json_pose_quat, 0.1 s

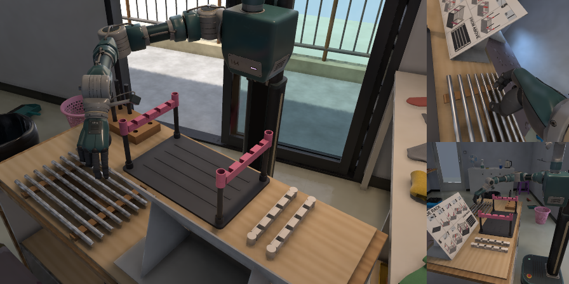R 664 -57 904, 12 5 -99, 70 70 12, 34, tips 15 22 124, 24 71 125, 7 71 125, -10 40 66, -22 39 59. Base. Camera 1083 634 1536, -65 -50 -58, -62 79 2
{"arm": {"position": [0.664, -0.057, 0.904], "rotation": [0.046, 0.383, 0.921, 0.046], "gripper": 0.034, "thumb": [0.015, 0.022, 0.124], "index": [0.024, 0.071, 0.125], "middle": [0.007, 0.071, 0.125], "ring": [-0.010, 0.040, 0.066], "little": [-0.022, 0.039, 0.059]}, "base": [0.000, 0.000, 0.000]}

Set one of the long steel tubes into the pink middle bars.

{"arm": {"position": [0.667, -0.059, 0.903], "rotation": [0.048, 0.392, 0.918, 0.046], "gripper": 0.033, "thumb": [0.015, 0.023, 0.124], "middle": [0.007, 0.070, 0.125], "little": [-0.021, 0.039, 0.059]}}
